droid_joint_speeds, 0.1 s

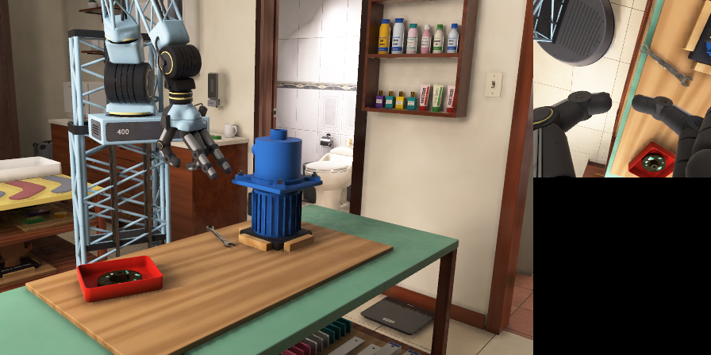R joints 30 22 35 135 -15 34 -11, 470 25 993, -12 7 -99, 88 46 -7, 24, tips 0 -25 158, 30 124 158, 0 22 160, -30 125 157. Torso joints 565. Base. Camera 1687 -441 1240, -84 50 -21, 51 86 2

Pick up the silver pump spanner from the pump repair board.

[-0.16, 0.14, -0.24, -0.02, 0.36, -0.26, 0.76, 0.85, 0.000, 0.000, 0.000, 0.000, 0.000, 0.000, 0.000, 0.000, 0.000, 0.000, 0.000, 0.000, 0.000, 0.000, 0.000, 0.00]
